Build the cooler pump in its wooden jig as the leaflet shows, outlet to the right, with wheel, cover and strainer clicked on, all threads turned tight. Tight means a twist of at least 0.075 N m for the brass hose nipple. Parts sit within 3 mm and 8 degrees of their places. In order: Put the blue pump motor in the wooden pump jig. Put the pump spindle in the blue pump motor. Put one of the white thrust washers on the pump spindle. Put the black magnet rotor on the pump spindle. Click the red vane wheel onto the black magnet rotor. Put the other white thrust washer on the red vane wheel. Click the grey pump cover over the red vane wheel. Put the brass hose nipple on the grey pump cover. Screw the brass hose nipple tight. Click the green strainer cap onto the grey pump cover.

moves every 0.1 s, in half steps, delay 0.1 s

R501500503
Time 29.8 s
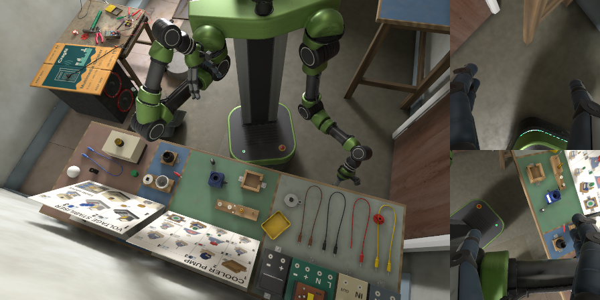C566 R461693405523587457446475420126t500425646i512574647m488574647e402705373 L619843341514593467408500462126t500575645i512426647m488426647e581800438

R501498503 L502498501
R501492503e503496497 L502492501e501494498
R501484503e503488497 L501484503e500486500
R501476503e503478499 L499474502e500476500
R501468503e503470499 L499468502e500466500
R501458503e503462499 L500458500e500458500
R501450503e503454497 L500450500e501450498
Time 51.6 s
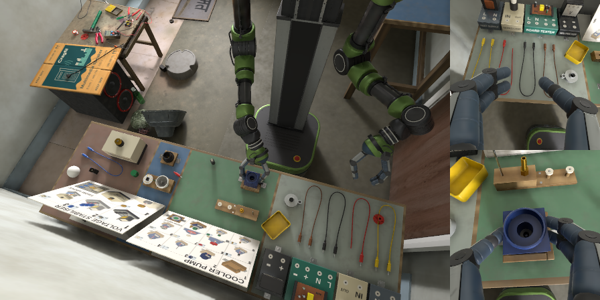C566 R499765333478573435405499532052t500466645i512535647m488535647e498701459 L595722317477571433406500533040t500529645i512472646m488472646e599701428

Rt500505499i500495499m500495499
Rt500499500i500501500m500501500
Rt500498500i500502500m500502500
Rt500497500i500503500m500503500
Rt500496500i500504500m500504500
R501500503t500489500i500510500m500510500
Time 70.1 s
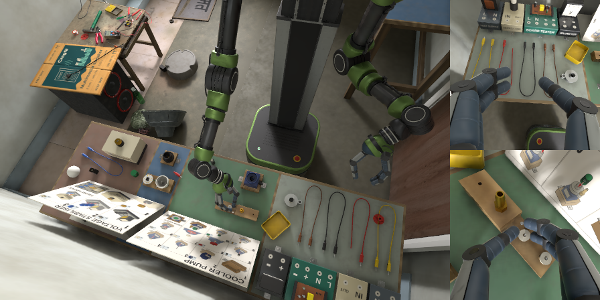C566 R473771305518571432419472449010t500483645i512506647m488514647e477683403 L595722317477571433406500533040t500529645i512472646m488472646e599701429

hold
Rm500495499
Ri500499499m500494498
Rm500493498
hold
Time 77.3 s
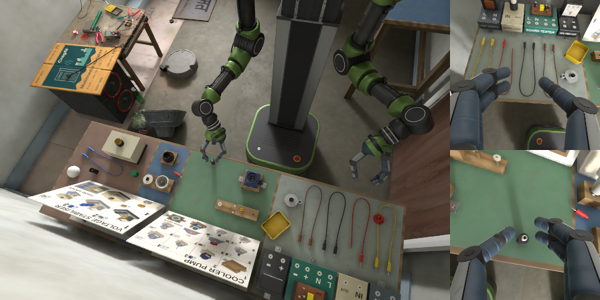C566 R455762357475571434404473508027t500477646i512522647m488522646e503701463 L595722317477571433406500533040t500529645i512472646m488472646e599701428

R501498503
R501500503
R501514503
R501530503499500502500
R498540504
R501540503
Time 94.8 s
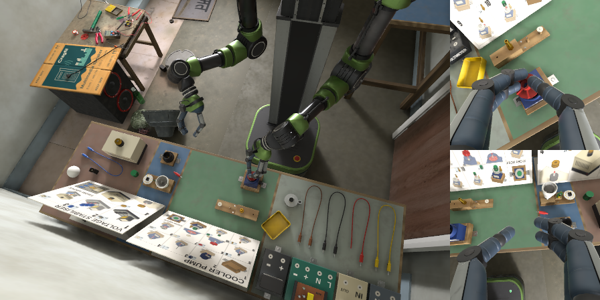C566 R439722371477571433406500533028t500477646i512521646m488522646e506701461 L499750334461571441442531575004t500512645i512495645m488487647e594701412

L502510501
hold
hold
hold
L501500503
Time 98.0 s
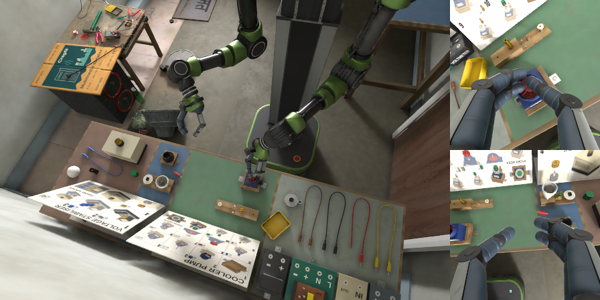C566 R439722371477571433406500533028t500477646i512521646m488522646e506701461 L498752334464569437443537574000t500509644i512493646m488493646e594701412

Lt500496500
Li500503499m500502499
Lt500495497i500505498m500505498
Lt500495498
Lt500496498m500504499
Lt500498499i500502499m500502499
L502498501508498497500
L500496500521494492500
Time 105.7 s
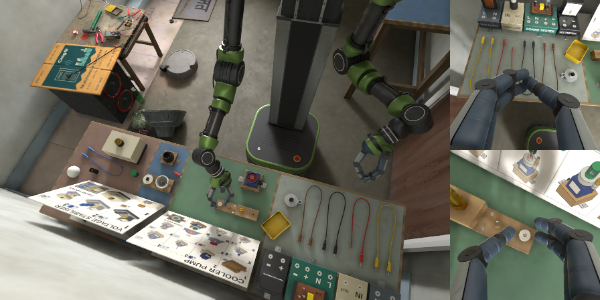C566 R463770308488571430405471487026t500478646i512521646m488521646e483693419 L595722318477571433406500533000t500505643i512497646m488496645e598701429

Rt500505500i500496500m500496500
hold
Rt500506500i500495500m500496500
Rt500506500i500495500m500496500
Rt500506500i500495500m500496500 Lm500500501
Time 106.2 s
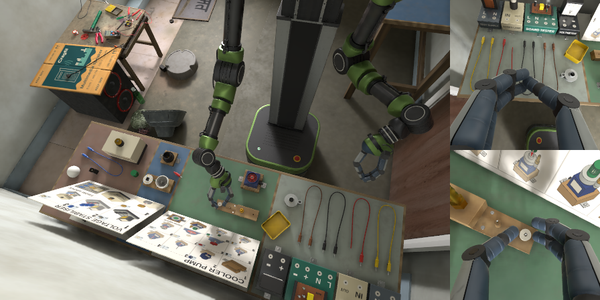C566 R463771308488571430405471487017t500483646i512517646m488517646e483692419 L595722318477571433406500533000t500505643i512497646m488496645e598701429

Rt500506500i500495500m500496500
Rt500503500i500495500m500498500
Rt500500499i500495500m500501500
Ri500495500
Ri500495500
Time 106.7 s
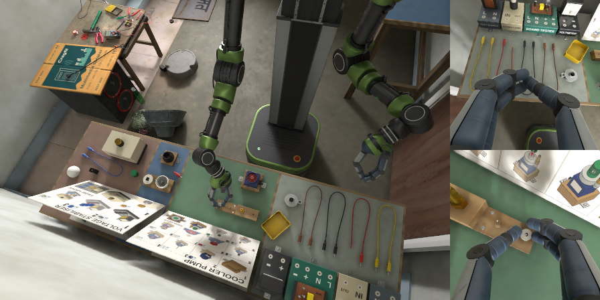C566 R463771308488571430405471487009t500487646i512510647m488516647e483692419 L595722318477571433406500533000t500505643i512497646m488497646e598701429

Ri500495500 Lm500501499
Rt500502499i500499499m500498499
Rt500504499i500500499m500497499
Ri500500499m500497499
hold
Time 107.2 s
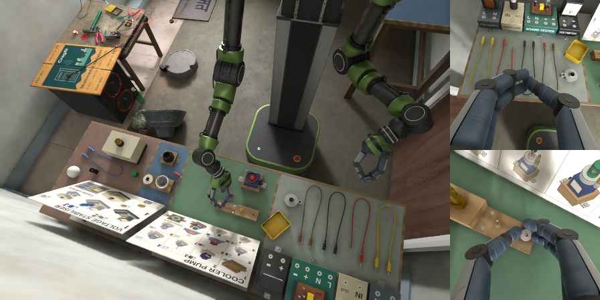C566 R463771308488571430405471487006t500487645i512506646m488516646e483692419 L595722318477571433406500533000t500506643i512497646m488497645e598701429

hold
R499478502
R503456503
R520434514500496500500 Lm500501500
R544424529500492500500m500498500
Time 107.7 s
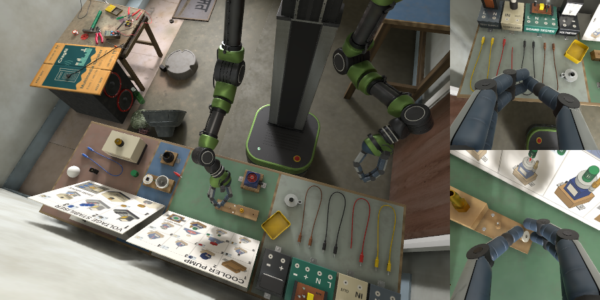C566 R463767308488571430405471487003t500489645i512506646m488514646e483693420 L595722318477571433406500533000t500506643i512497646m488497645e598701429

R573430547500488500500
R595440561500484500500t500503501i500498501m500497501
R609452570500482500500m500497501
R614460572500482500500t500503501m500496501
R613466571498482499500t500503500m500495500
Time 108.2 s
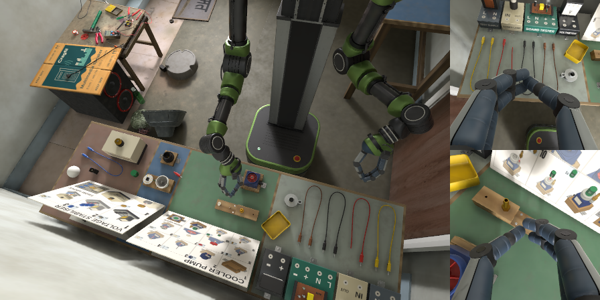C566 R478755318494571430407471478000t500492645i512505647m488511647e490698433 L595722318477571433406500533000t500506644i512497646m488497646e598701429

R606472566498482499500m500494500
R575482547i500498499m500498499
Rt500504498i500496498m500497498
Rt500505498
Rm500498499
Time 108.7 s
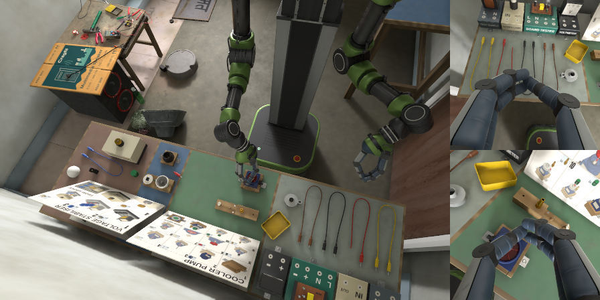C566 R495751327500570429409471471000t500495645i512504646m488506646e496701446 L595722318477571433406500533000t500506644i512497646m488497646e599701429

Rt500502499i500497499m500499500
R499498502 Lm500501500
R494492499503510497500t500498500i500501500m500502500
R484484493509524491500t500491501i500509501m500509501
R470480484514544484500t500484501i500516501m500514501
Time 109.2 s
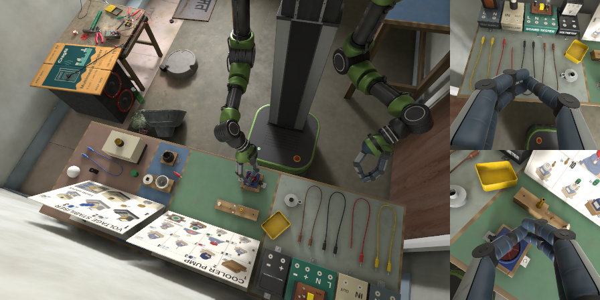C566 R494751327500571430408472472000t500494645i512505646m488506646e496701446 L595722318477571433406500533000t500506644i512497646m488497646e598701429

R455480477519558478500t500485500i500515500m500513500
R445490471521568474500t500490500m500509500
R442500469521574472500m500504500
R440510468524576471500 Li500501500
R440514468524578471500i500501500 Lt500499500
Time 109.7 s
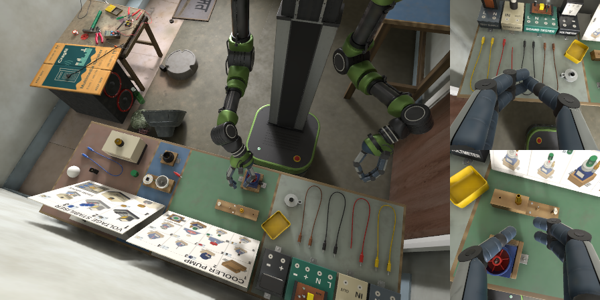C566 R485749322485581443401488508025t500478645i512520646m488520646e494700441 L595722318477571433406500533000t500506644i512497646m488497646e599701429

R439518470524578471500
R439520470524578471500
R439520470524578471500
R438520467524578471500
R438522467524578471500
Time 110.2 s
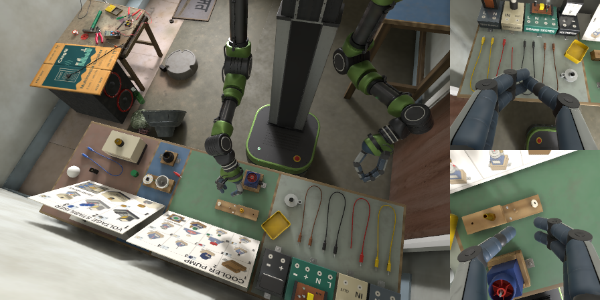C566 R473753316479592467417501556025t500478645i512521647m488521646e491697430 L595722318477571433406500533000t500506644i512498646m488497646e598701429

R438524467524578471500
R437534469524578471500
R437544469523574473500
R446548473520564476500
R458544481515552481500
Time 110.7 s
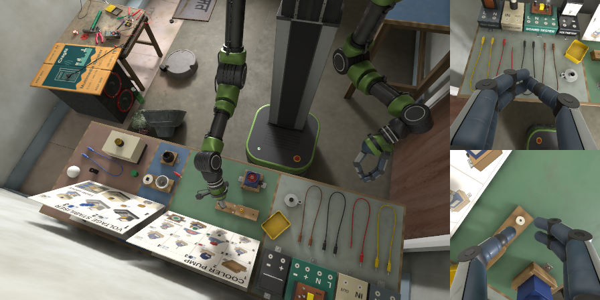C566 R461760310487599493456500590025t500478645i512521647m488521646e485690413 L595722318477571433406500533000t500506644i512498646m488497646e598701429

R472530489510536487500
R486516496
hold
hold
Lt500499500i500499500
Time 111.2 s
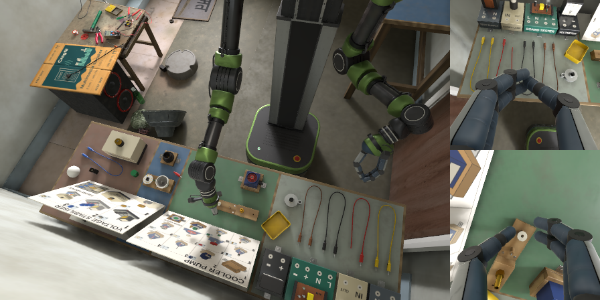C566 R456765308494600501475497597025t500478645i512521647m488521646e481684404 L595722318477571433406500533000t500506644i512498646m488497646e598701429

Lt500499500i500499500
Lt500500499i500499500
R506508501 Lt500500499i500501500
R515520500500502500500 Lt500501500i500501500
R522528499 Lt500500501
R523528497
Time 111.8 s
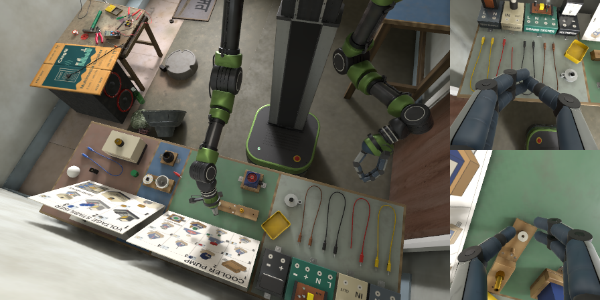C566 R457767308494600501475497597025t500478645i512521647m488521646e481684403 L595722318477571433406500533000t500506644i512498646m488497646e598701429

R518520499 Lt500499500
hold
hold
Rt500502500i500498500m500498500
Rt500505500i500495500m500495500
hold
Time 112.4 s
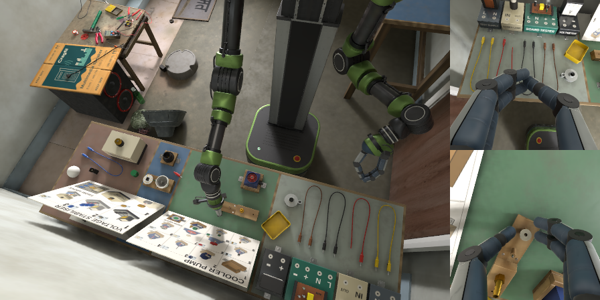C566 R460771308494600501476497597025t500478645i512520647m488520647e482683401 L595722318477571433406500533000t500506644i512498646m488497646e598701429

Rt500505500i500495500m500495500
Rt500505500i500495500m500495500
Rt500505500i500495500m500495500
Rt500505500i500495500m500495500
Rt500499500i500495500m500500499
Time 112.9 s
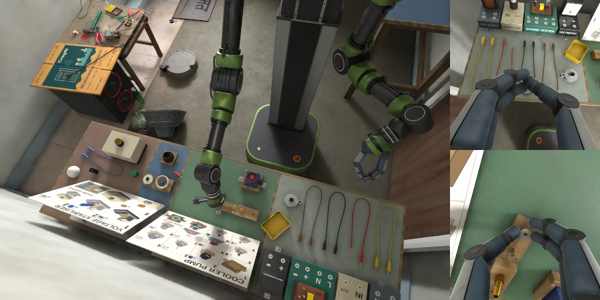C566 R460771308494600501476497597011t500485646i512513647m488514647e482683401 L595722318477571433406500533000t500506644i512498646m488497646e598701429

Ri500495500m500500499
Ri500495500
Ri500495500
Rt500505498i500499499m500497499
Rt500506498i500499499m500496499
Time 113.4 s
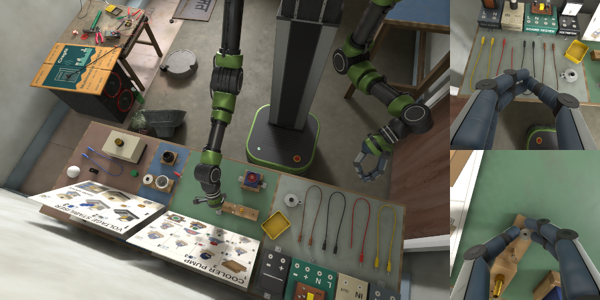C566 R460771308494600501476497597009t500484646i512506647m488514647e482683401 L595722318477571433406500533000t500506644i512498646m488497646e598701429

hold
Rm500495499
hold
Rm500494498
hold
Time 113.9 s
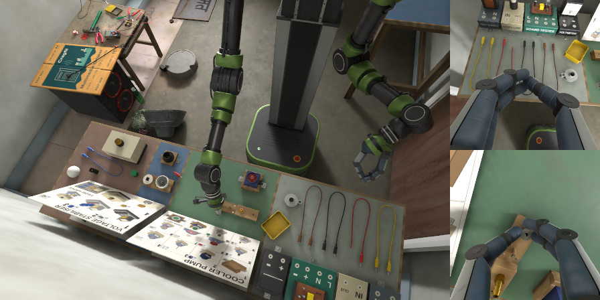C566 R460771308494600501476497597006t500487645i512506646m488515647e482683401 L595722318477571433406500533000t500506644i512498646m488497646e598701429

hold
R499496502
R497492501
R497486503
R496480505
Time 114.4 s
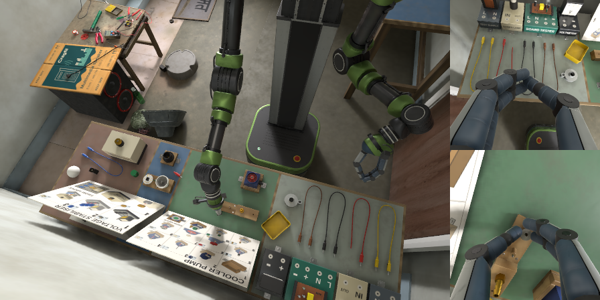C566 R460770308494600501476497597005t500487645i512506646m488514647e482683401 L595722318477571433406500533000t500506644i512498646m488497646e598701429

R499468506499496502500
R507454510496490505500
R528450520492474514500
R549450531487456525500
R567456541483440532500
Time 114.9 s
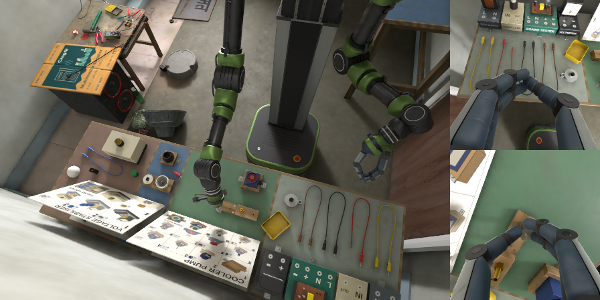C566 R461763309490599498469499595005t500487645i512506646m488514647e483686406 L595722318477571433406500533000t500506644i512498646m488497646e598701429

R576460546479430537500
R579466549478426538500
R581470550478424538500
R581474550478424538500
R579478549478424538500
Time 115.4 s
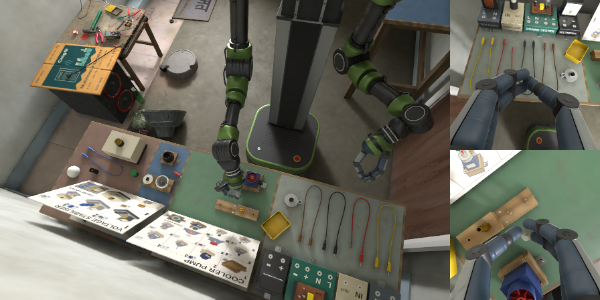C566 R475756317472593476430498571005t500487645i512506646m488514647e492696426 L595722318477571433406500533000t500506644i512498646m488497646e598701429

R579482549478426538500
R578484551478426538500
R578488551478428538500t500502500m500494498
R572492548480430535500
R561496539481440531500
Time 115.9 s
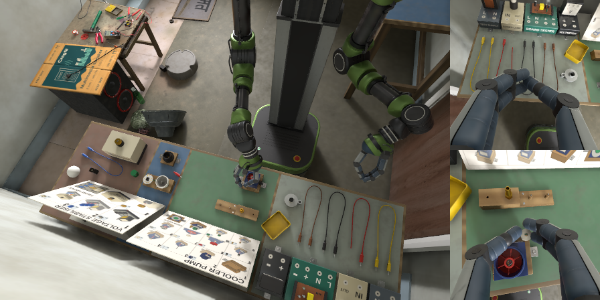C566 R490753326468579448406483531006t500487645i512506646m488514647e497701445 L595722318477571433406500533000t500506644i512498646m488497646e598701429

R548498531487452525500
R530498520491468516500
hold
hold
hold
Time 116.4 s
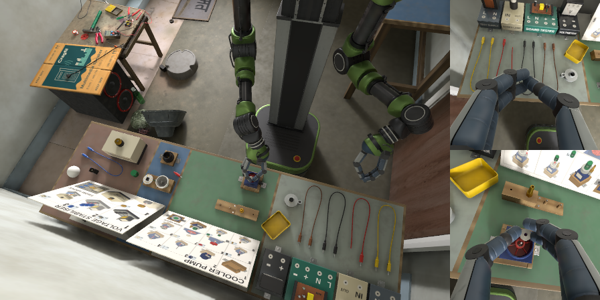C566 R498752330474571434404471507006t500486646i512506646m488514647e498701454 L595722318477571433406500533000t500506644i512498646m488497646e599701429

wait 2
R504502511
R506504516
R507510519
R506512516
R502514510
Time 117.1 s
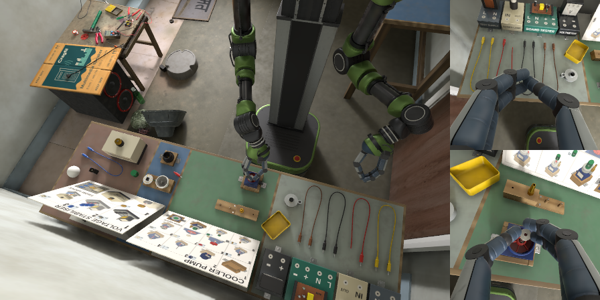C566 R499753332474570434404471507006t500486646i512506646m488514647e498701456 L595722318477571433406500533000t500506644i512498646m488497646e599701429

R502514505
R499512502
R499512502
hold
R501504503
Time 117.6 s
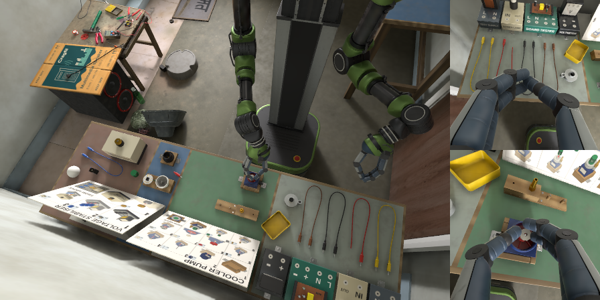C566 R499756333474570434404471507006t500486646i512506646m488514647e498701456 L595722318477571433406500533000t500506644i512498646m488497646e599701429

hold
hold
hold
Rm500496498
Rt500501500m500498500
Rt500499500i500501500m500501500
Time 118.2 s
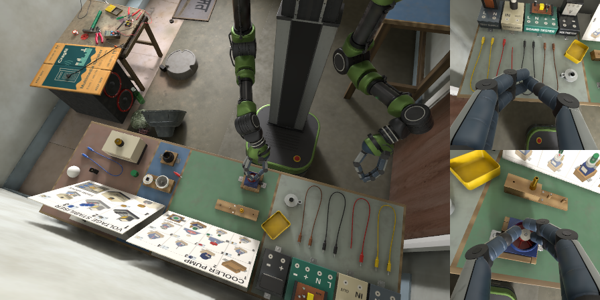C566 R499756333474571434404471507006t500486646i512506646m488514647e498701456 L595722318477571433406500533000t500506644i512498646m488497646e599701429

Rt500498500i500503500m500502500
Rt500496500i500504500m500503500
Rt500495500i500505500m500504500
Rt500494500i500510501m500505500
Rt500493500m500503500
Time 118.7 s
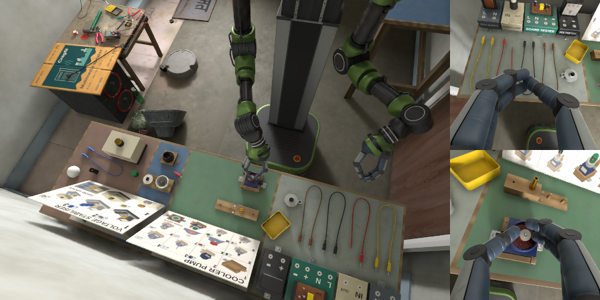C566 R499756333474570434404471507011t500484645i512510646m488517647e498701456 L595722318477571433406500533000t500506644i512498646m488497646e599701429

Rt500493501m500503500
Rt500492501m500503500
Rt500492502m500504501
Rt500491502i500501500
R504496502t500491502m500505501 L500500500498502499500t500501500i500499500
R504480502t500490502 L496504489493508490500t500509501i500490501m500491501
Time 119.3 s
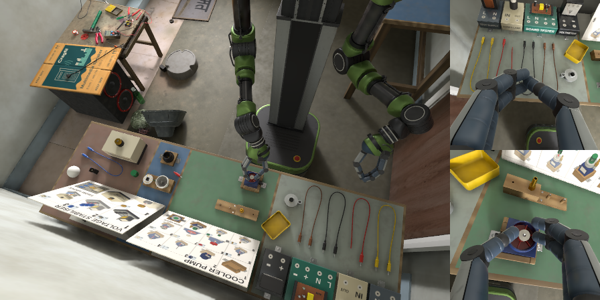C566 R499756333474570434404471507017t500483644i512518647m488517646e498701456 L595722318477571433406500533000t500506644i512498646m488497646e598701429

R500460504m500505502 L491510476486518478500t500526502i500474502m500476502
R483440514499502497500t500496502m500501501 L485518460477530463500t500535501i500469501m500470501
R462426526498504495500t500505499i500497499m500498499 L478526448469540453500t500529500i500469500m500469500
R432430544497508492500t500509498m500495499 L466532440465548447500
R412438559496512489500t500503499i500499500m500498500 L458536439464554444500
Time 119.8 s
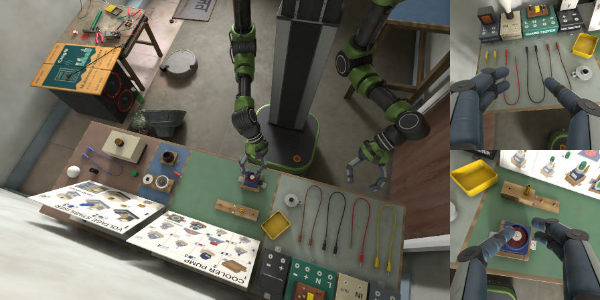C566 R496747335475571434404473508023t500478646i512517646m488520646e498701458 L593725311479566428414522546057t500540646i512465647m488467648e600701426

R396448569495514487500t500503499i500498499m500497499 L449536444464558444500t500502500
R392452574493514486500t500500501i500502500m500500501 L445538451466562445500
R389454575493514486500 L439538459468564446500
R390452573495514487500m500500501 L437538465469566446500t500499500i500501500
R388452572495514487500 L434540472472566450500
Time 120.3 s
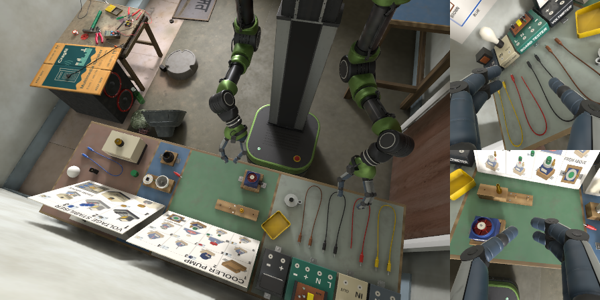C566 R476737348476571433403483517019t500481646i512517646m488518647e502700468 L583732300472558423453561563067t500543645i512459647m488459647e602701418

R390454573495514487500 L431540477474568451500
R387454574495516487500 L431540484476570452500
R389454575495516487500 L430538490478570452500
R391456571495514487500 L429540496480572451500
R397458567495514487500 L429540501480572451500
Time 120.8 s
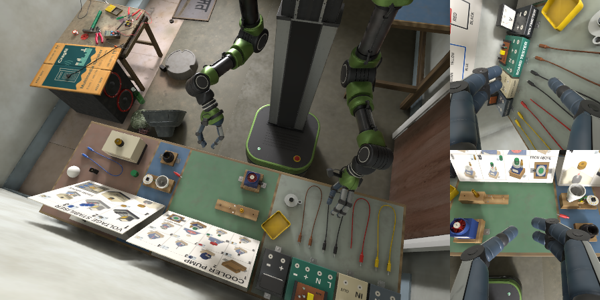C566 R455728361476571433404493526019t500481646i512518646m488518647e507700468 L569740296456557430506579561066t500543645i512459647m488459647e601701411

R410464558496512489500 L432542504482574452500
R427470548498510490500 L434540509484574453500
R455480532 L439540514486574454500
R476490518 L442540517488574455500
L446540522490574454500
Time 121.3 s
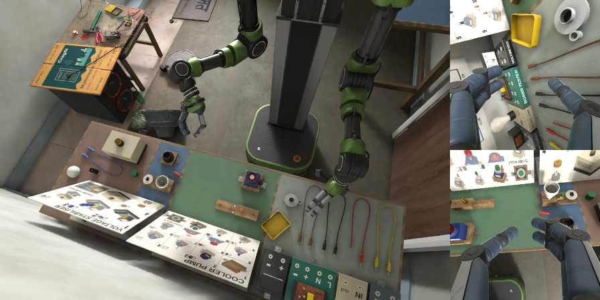C566 R440722371477571433405500532019t500481646i512518646m488518647e506701461 L555749297445566448556575535066t500543645i512459647m488459647e598700404

L450538523490576454500
L453538525493576453500
L458536525493576453500
L462534525495574454500
L466532526496574452500
